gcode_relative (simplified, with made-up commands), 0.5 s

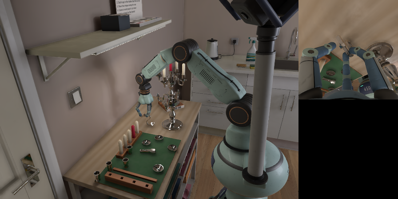R 538 -184 87, -4 -1 -100, -95 -31 4, 27, tips 0 -43 147, 11 5 148, -8 -3 147. Base. Camera 34 921 775, 36 -83 -43, -92 -38 -4

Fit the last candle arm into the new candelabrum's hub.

G91 G1 X17.1 Y-1.7 Z-7.2 A0.0 B0.0 C0.0 S25.8
M100 (index) 0.0 -1.2 -0.1
M100 (middle) -1.7 11.0 1.7
